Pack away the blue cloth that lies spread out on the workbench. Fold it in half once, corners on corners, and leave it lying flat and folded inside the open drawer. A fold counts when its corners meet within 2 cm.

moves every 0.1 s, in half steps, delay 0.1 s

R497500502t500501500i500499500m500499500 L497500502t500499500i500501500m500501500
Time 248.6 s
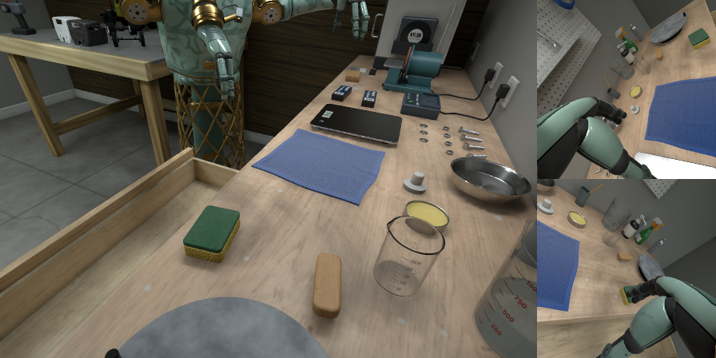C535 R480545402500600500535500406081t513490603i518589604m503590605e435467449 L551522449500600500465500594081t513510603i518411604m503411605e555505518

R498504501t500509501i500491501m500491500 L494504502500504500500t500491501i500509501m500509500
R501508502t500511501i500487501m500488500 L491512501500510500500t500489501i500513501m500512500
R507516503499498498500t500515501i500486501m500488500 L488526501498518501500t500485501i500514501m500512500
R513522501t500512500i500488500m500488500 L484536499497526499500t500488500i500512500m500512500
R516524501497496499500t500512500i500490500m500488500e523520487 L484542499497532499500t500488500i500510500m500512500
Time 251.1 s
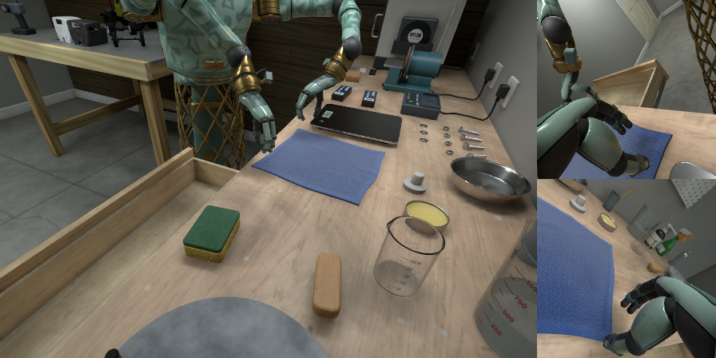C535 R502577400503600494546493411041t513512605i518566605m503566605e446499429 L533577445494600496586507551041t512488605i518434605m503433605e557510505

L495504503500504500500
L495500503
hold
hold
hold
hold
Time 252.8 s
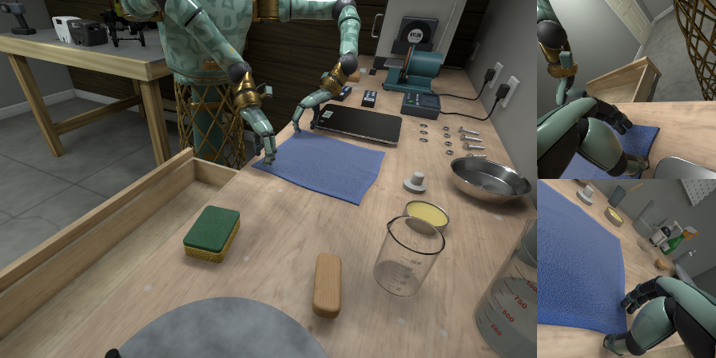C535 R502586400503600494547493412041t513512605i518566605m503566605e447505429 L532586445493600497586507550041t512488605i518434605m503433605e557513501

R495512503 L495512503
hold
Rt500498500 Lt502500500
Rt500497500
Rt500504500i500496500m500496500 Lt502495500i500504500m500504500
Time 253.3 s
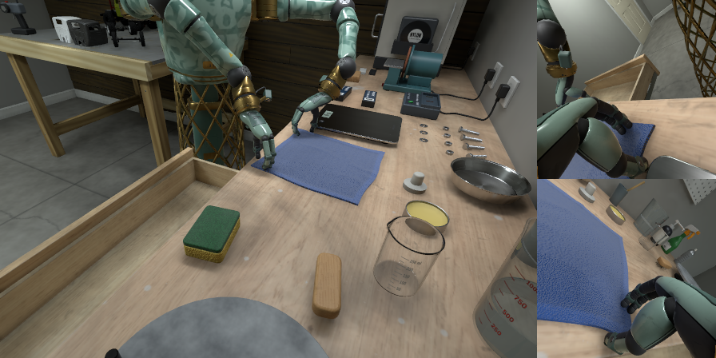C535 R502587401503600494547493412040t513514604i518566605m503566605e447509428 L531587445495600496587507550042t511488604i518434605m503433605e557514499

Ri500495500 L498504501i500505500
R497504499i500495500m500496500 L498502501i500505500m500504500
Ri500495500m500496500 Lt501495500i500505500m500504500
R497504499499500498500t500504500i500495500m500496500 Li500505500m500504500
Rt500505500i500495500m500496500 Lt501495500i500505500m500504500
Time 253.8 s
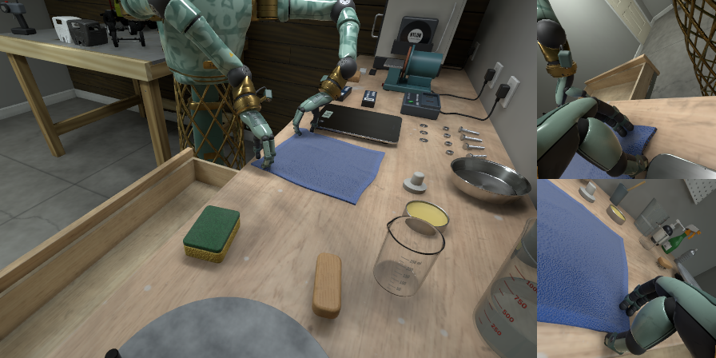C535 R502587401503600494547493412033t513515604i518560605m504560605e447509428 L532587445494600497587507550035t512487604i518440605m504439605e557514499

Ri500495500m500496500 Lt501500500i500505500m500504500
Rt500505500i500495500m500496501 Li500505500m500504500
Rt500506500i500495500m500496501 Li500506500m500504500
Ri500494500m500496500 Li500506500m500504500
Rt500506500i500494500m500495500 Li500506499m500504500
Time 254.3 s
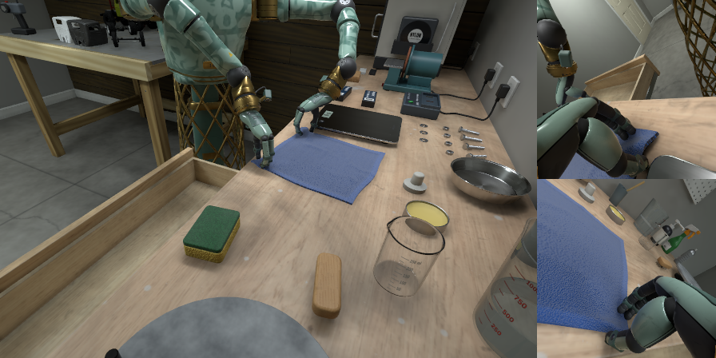C535 R502587401503600494547493412024t513517605i518553606m504554605e447509428 L531587445494600496587507550029t512487604i518447606m504444605e557514499

Rt500507500i500494500m500495500 Li500507499m500504500
Ri500493499m500495500 Lm500505500
Rt500507499i500493499m500495500 Li500505500m500505500
R497506499t500508499i500493499m500495500 Li500505500m500505500
Ri500495500m500496500 Li500505500m500505500
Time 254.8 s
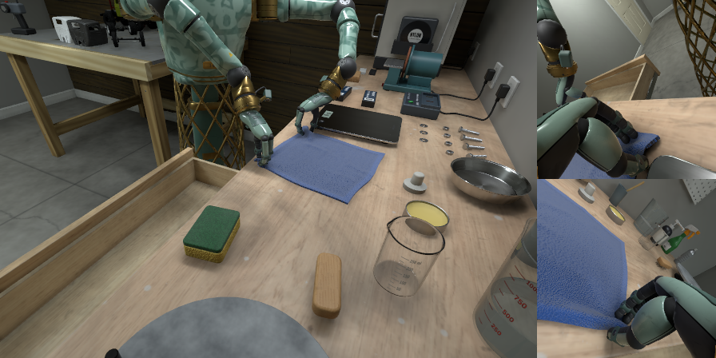C535 R502587401503600494547493412010t513523605i518545605m504546605e447509428 L531587445494600496586507550023t512487604i518454606m504450605e557514499

Ri500495499m500496500 Li500506499m500505500
Rt500507499i500494498m500496500 Li500507498m500505500
R497502502m500496500 L498500501m500506499
R495484496497500499500t500505500m500496501 L494486499501498502500m500506500
R492460488496502498500t500508498i499497499m500499499 L491466494502498503500m500506499
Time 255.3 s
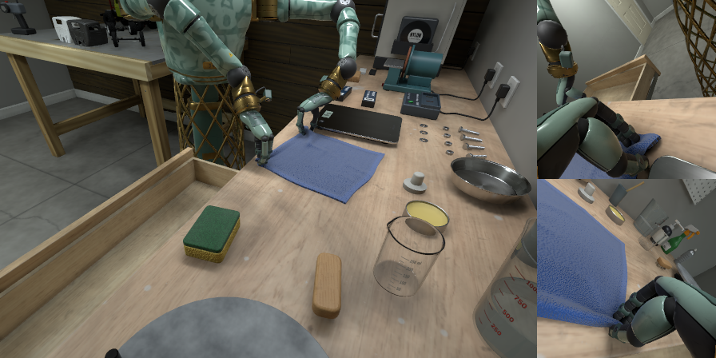C535 R502587400503600494547493412004t513525605i519542605m504541605e447509428 L531587445493600496586507550017t512487604i518460604m503455606e557514499

R487430485493502497500t502520493i498489495m500495496 L484440487503496505500m500505500
R482408481492504496500t504531486i497481491m501491494 L478420481504496509500t501484498i499504499m500503498
R480396478491504494500t504533484i496479489m501489494 L475412481505496511500t502472494i498511495m501506496
R483394475489504495500 L475412481505494511500t503464487i497518490m501509494
R484396477489504495500t505533484i496479488m503490495 L478412481504494509500t503473488i497516490m501510495
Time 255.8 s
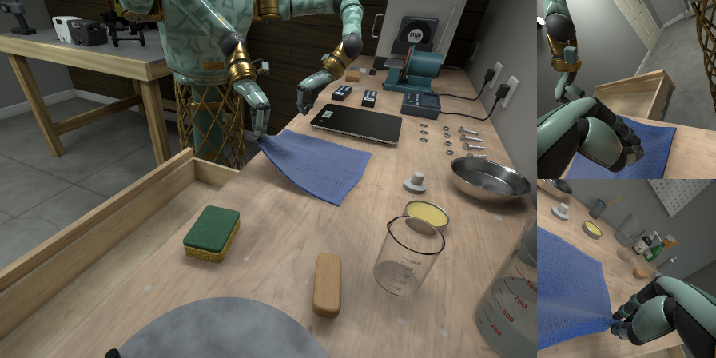C535 R499565394507599487544485411000t512529604i518541605m502540604e441494428 L527568440486599500584512554000t513472603i517465603m504464603e556507500

R486400480491504497500i496478488e471456510 L481414484504496509500t500501502i500497501m499498503
R490430490493502497500t505533483m502489494 L486438490t501501503i500494502m499493503
Rt505533483i496477487 L492474498t501499502
Rm502488494 Lt501495501m500495501
R498502501 Lt501495500
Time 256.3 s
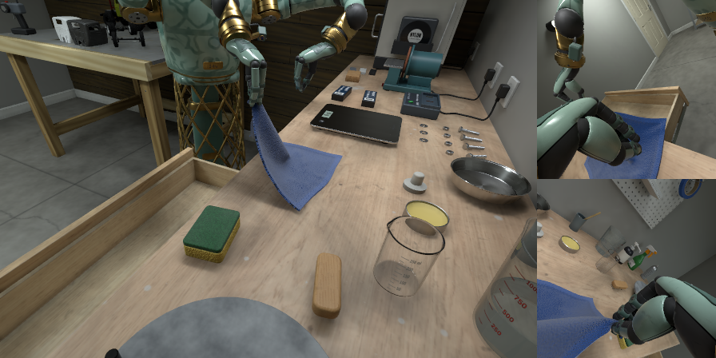C535 R497547390509598481542479412000t512529604i518541605m503540605e435483431 L524553437481598502582515556000t512470604i517459605m503460605e555502500

R497500502m501488493 Lt500495500
Lt501494498i500504499m500502499
Lt502482493i499512495m500506497
Lt502489496i499508497m500504498
Lt501498499i499503499m501500500
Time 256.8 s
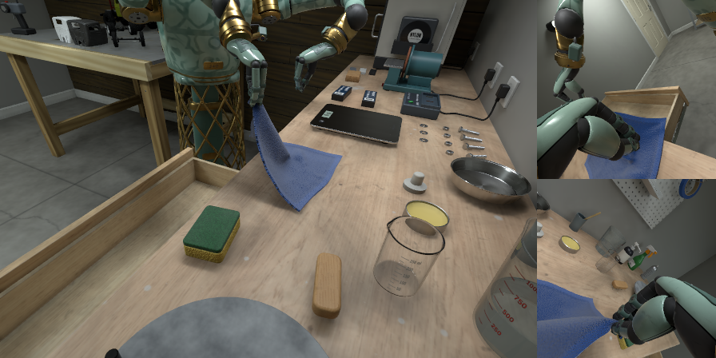C535 R497547390509598481542479412000t512529604i518541605m503539605e435483431 L524553437481598502582515556000t512464604i518459605m503460604e555502500

R497500502 Lt501498499i499502499m501499500
L497502499t501498499
R497506499 L496516491498496497500i500502499
R495512496500498500500 L495536479497492492500t501497499
R495518493 L495558465495488489500
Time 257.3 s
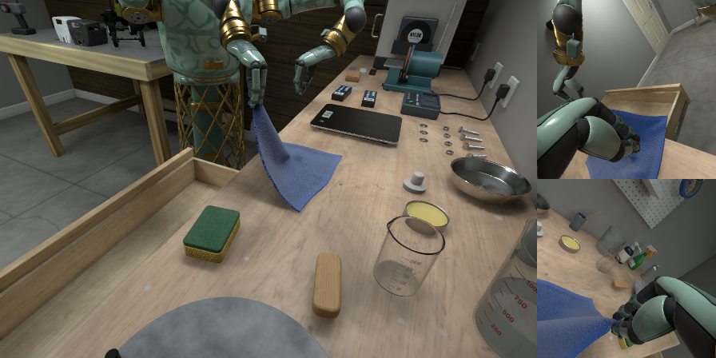C535 R498548390509598481542479412000t512529604i518541605m503539605e435483431 L524556435483598501581514557000t512467604i517460605m504459605e555502499

R496522491503496501500 L496574455493484486500
R498524489 L495582450491482484500i501500500
R498524489501496502500 L495582450491482484500
R497524492 L495578457491484487500
R497522492502498499500 L495570467493486490500i500499500
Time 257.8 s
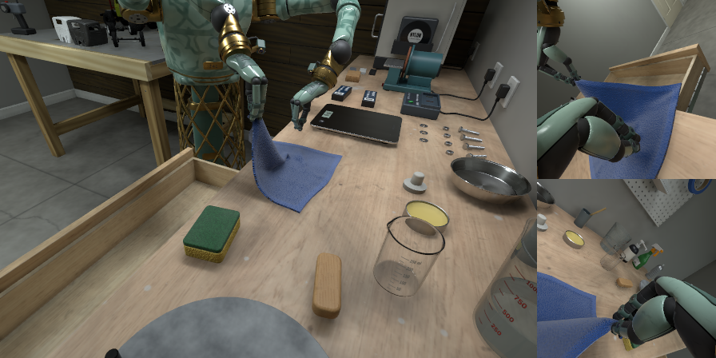C535 R498555386508598483545481413000t512529604i518541605m503539605e436488428 L524578420496600492572508569000t512467604i518460605m504459604e552507484

R497518495502498499500 L495554482495492493500t500497499
R495516493500498500500 L499538496
R497524492501496502500 L515518494
R497532488503494501500 L534504489t502486494i499507496m500506498
R498540482503494501500 L545502484t504476488i498515492m500510496
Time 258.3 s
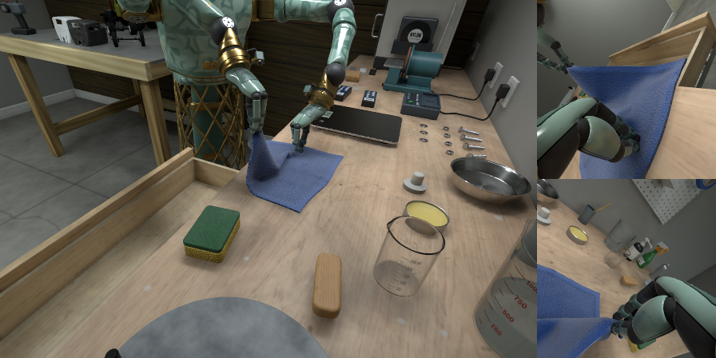C535 R498561383508598485548482414000t512529604i518541605m503539605e437493426 L527587416499600490570507571000t512466604i518460605m504460604e551514480

R500544478503494501500 L551502479t505471484i497518490m501511495
R500546478503494501500 L553502478
R498544479501494502500 L552502481i498517490m500510494
R498540482501496502500 L546500483t506475486
R498534487503496501500 L540500487
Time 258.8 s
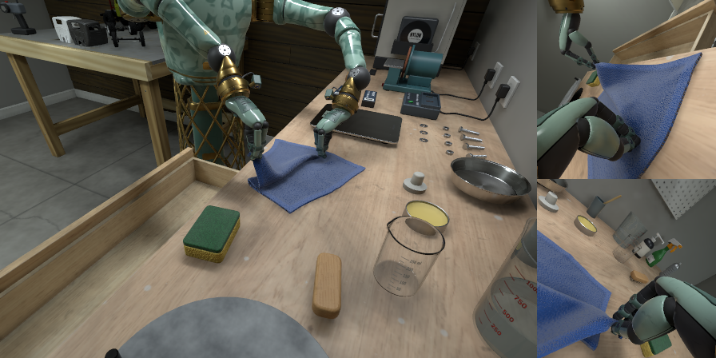C535 R498573377508599487553485416000t512529604i518541605m503539605e439504424 L541587410499600490570507571000t511461602i517463603m503461605e548521476

R495518493 L523500494m502509494
hold
R493500505 L498500504
R495500506
hold
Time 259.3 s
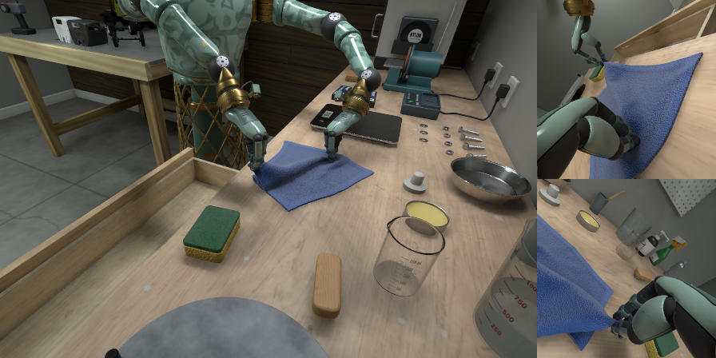C535 R499575376508599488554486417000t512529604i518541605m503539605e440507424 L545587409499600490570507571000t510460602i517463603m503461604e547522475

L495498503
L496482505t504487494i499506497m501502498
L495466506t502510501i501486502m500486501
L480458516502502499500t503523503i501474502m500478502
L459458528503504501500t504526503i501473502m499477502
L441472541502508503500t502521502m501485500
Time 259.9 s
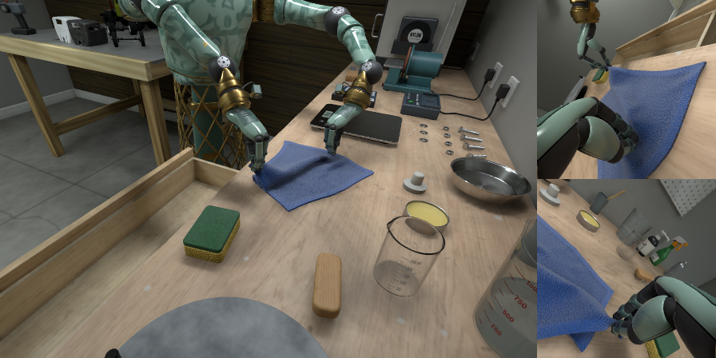C535 R499576375508599489554486417000t512529604i518541605m503539605e440507424 L544582410500600491570507571003t511467603i517453605m503450605e549517477

L433490548503510505500i500491500m501492499
L432498549505510504500
L432500546505510504500
L444500538504508502500
L460500530502506503500
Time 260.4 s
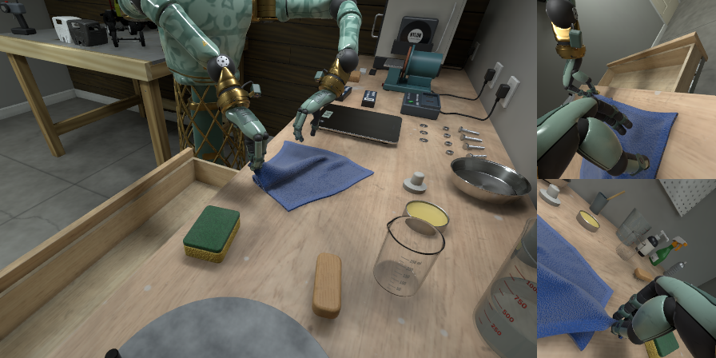C535 R499575376508599488554486417000t512529604i518541605m503539605e440507424 L526579423496600495576507565041t513487605i517434606m503434606e553509485

L477500516
L490500507
hold
hold
L498518504
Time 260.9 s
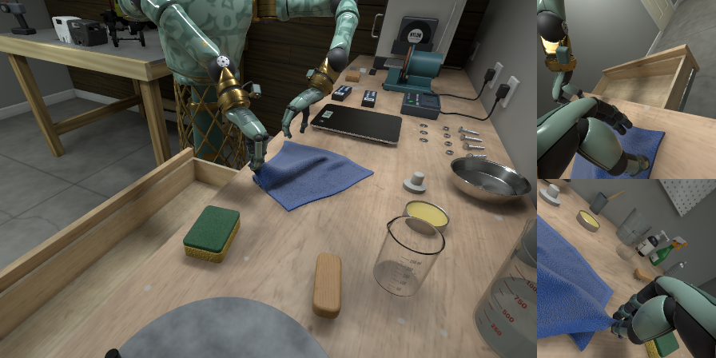C535 R499575376508599488554486417000t512529604i518541605m503539605e440507424 L522579425494600495577507563042t513488605i517433606m503433606e553509486

L496536505
L495540506
L495534503
L497518502
hold
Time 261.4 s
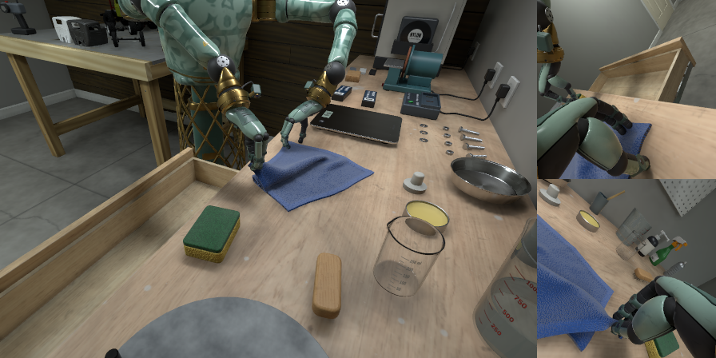C535 R499575376508599488554486417000t512529604i518541605m503539605e440507424 L522587426494600495577507563042t513488605i517433606m503433605e553514484

hold
hold
Lt500494500i500505500m500505500
R496502505 L497502502
R497502507 Li500506500m500505500
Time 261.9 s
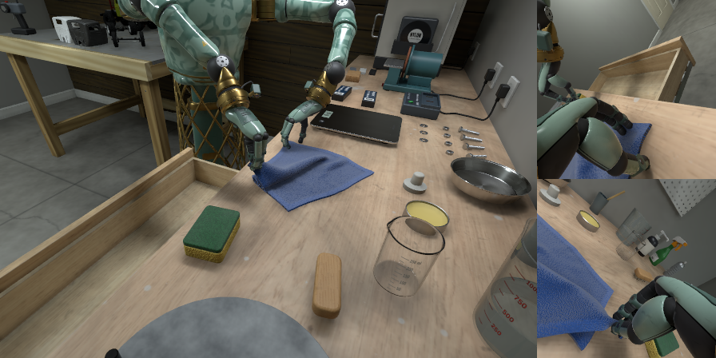C535 R499576376508599488554486417000t512529604i518541605m503539605e440507424 L522587426495600496577507563037t513486605i517437606m503437606e553514484

R498502508 Lt500494500i500507500m500506500
R497500509 Lt500494500i500507500m500505500
R497502509 Li500507500m500506500
R497502509 Lt500493500i500508500m500506500
R498502511 Lt500493499i500508499m500506499
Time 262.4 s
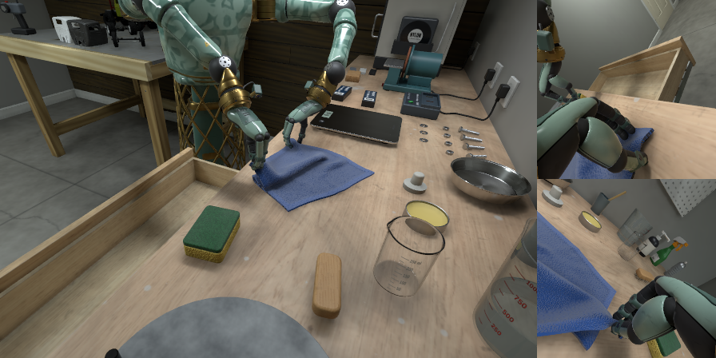C535 R499576377508599488554486417000t512529604i518541605m503539605e440507424 L522587426495600495577507563025t513482605i517446606m503444606e552514484

R498502511 Lt500492499i500508499m500506499
R498502511 Lt500493499i500507499m500505500
R498502511 Li500506500m500504501
R498500511 Lt500496500i500505500m500504500
R498500508 Lt500496500i500506499m500505500
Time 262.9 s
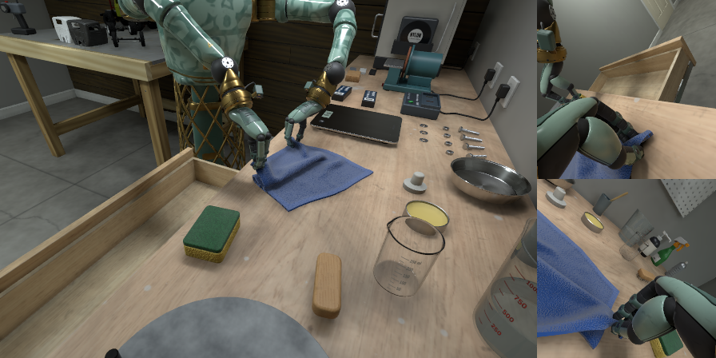C535 R500577379508599488554486417000t512529604i518541605m503539605e441507424 L522587425494600495577507563009t513475604i518454606m503451605e552514484

R498502508 Lt500496500i500507498m500505500
Lt500495500m500505500
R496500508 Lt500494500m500505500
R495500506 Lt500498500i500501500m500506500
R493498505 L498498504t500496499m500502500
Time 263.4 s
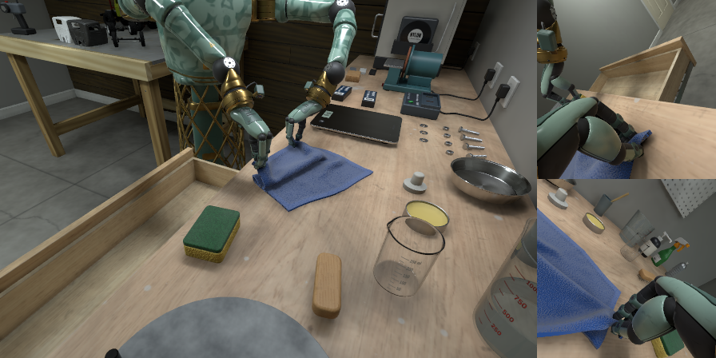C535 R500577380508599488554486417000t512529604i518541605m503539605e441507425 L522587425494600495577508563003t513473606i518457606m503456606e553514484

R493484507500502500500 L498484508503502501500t501483494i499509496m501505497
R491466511497504499500 L500464510502504503500t502471489i498517492m501508495
R486446515496508498500e486462500 L500438514503506508500t504464482i497522488m501511493e507484522
R481428518495510496500e481450504 L497416521504506509500
R480418521495510496500e482444510 L496404522505506511500
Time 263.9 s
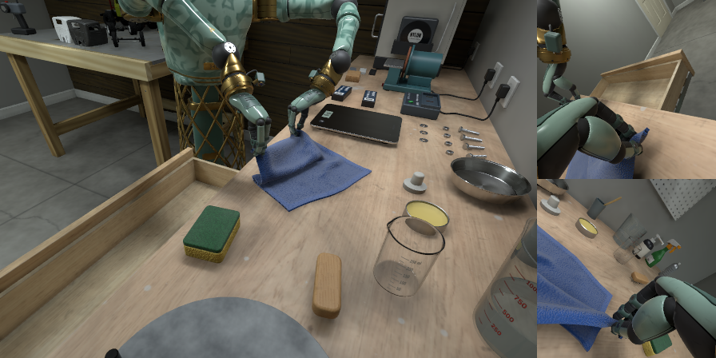C535 R499566382508599485549483415000t512529604i518541605m503539605e438497425 L523575428489599498579510560000t513470605i518457606m503458605e554509490

R480416521495510496500e484444516 L497402521505508511500
R482418517496510498500e485450517 L498406518505506511500
R486420512496508498500e485458517 L496412515504504509500
R488422508496506498500e484464516 L493418512503502508500i497524487
R488426508494504499500e484470516 L491424511505500507500
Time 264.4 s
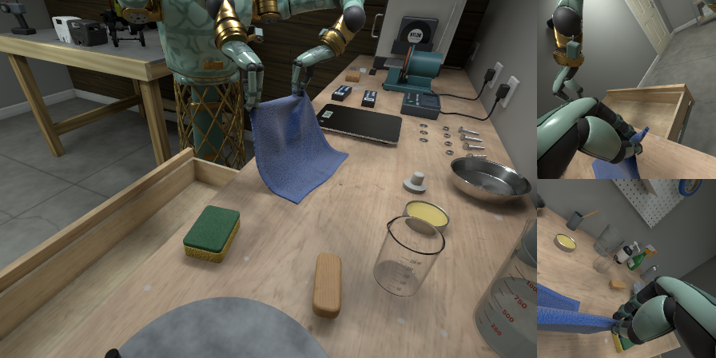C535 R496545385510598481542478412000t512529604i518541605m503539605e433484429 L522552432481598502581515557000t513470605i518457606m503458605e555503496

R488428508494502499500 L490428510503498505500
R490432507496500498500 L488430508501496504500m501511493
R492442506 L488442508501496504500
R492454503497500499500 L490456507502498503500
R496476501 L495476503
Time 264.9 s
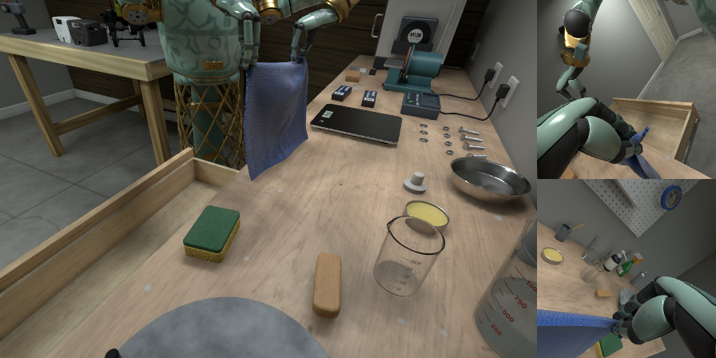C535 R494526387511597477541475412000t512529604i518541605m503539605e428475435 L520533434476597503579517559000t513470605i518457606m504458605e554496499

R496494501499500498500
hold
hold
R497500502
hold
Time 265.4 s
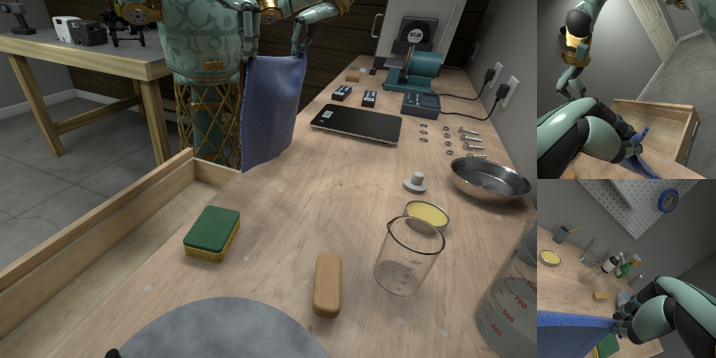C535 R494525386511597477541474413000t512529604i518541605m503539605e427474435 L520532434476597504579517559000t513470605i518457606m504458605e554496499

hold
hold
hold
hold
hold
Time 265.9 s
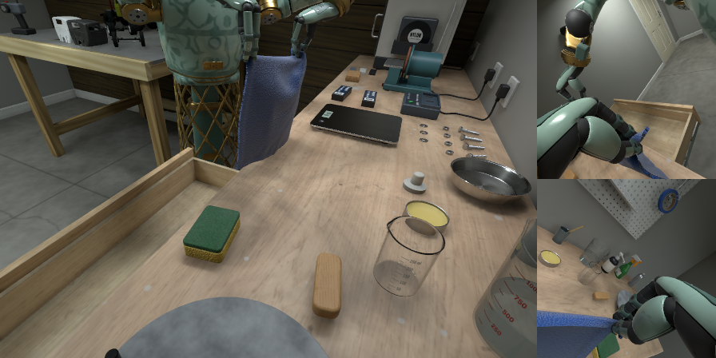C535 R494525386511597477541474413000t512529604i518541605m503539605e427474435 L520532434476597504579517559000t513470605i518457606m504458605e554496499

hold
hold
hold
hold
hold
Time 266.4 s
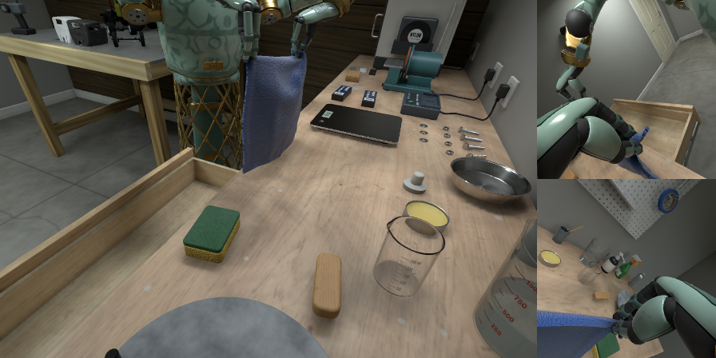C535 R494525386511597477541474413000t512529604i518541605m503539605e427474435 L520532434476597504579517559000t513470605i518457606m504458605e554496499

hold
hold
hold
hold
hold
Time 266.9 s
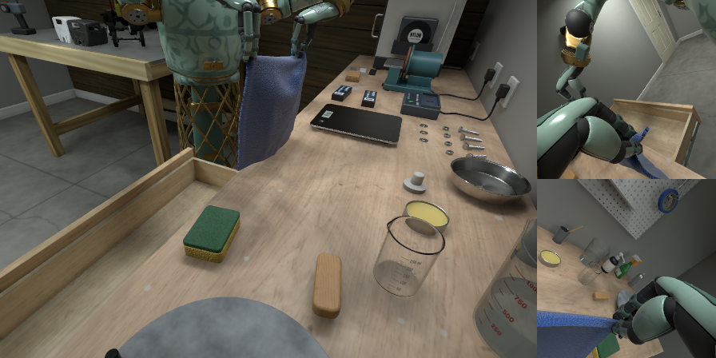C535 R494525386511597477541474413000t512529604i518541605m503539605e427474435 L520532434476597504579517559000t513470605i518457606m504458605e554496499

hold
hold
hold
hold
hold
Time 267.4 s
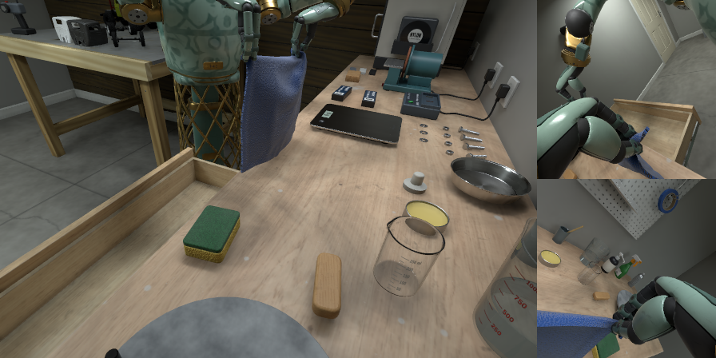C535 R494525386511597477541474413000t512529604i518541605m503539605e427474435 L520532434476597504579517559000t513470605i518457606m504458605e554496499

hold
hold
hold
hold
hold
